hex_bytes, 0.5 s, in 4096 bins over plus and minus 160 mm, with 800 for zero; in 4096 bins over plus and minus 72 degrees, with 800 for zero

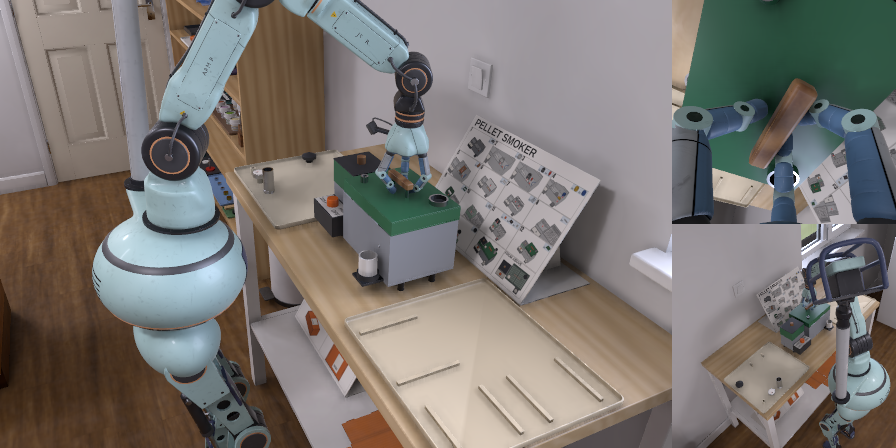R 144 585 1183, -2 100 4, 92 1 39, 22, tips 0 -25 143, 14 8 141, -14 8 141. Base. Camera 786, 0 50 87, 100 1 0

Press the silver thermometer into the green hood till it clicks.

80980773F80080080097A8007698208B686282F757863833800800800
